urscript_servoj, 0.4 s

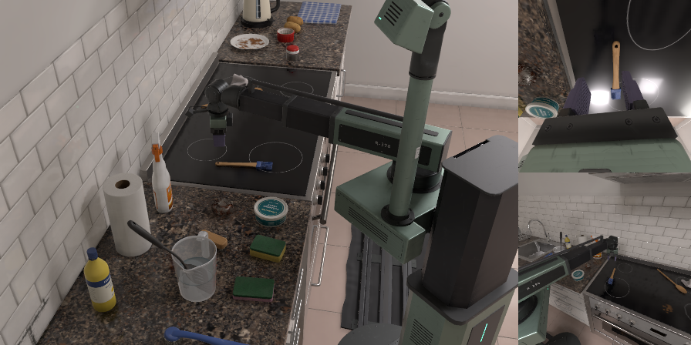R joints -26 139 139 0 -89 149, 662 299 131, 1 1 -100, 84 -55 1, 52. Torso joints 754. Base. Camera -799 1140 1206, 67 -46 -59, -57 -82 -1
servoj([-0.4536, 0.139, 0.139, 0.0011, -1.5569, 2.6041])
rq_move(115)
set_torso([0.754])
set_base([0.000, 0.000, 0.0000])

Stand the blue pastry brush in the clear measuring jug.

servoj([-0.4205, 0.148, 0.148, 0.0015, -1.5623, 2.6710])
set_base([0.000, 0.000, 0.0002])
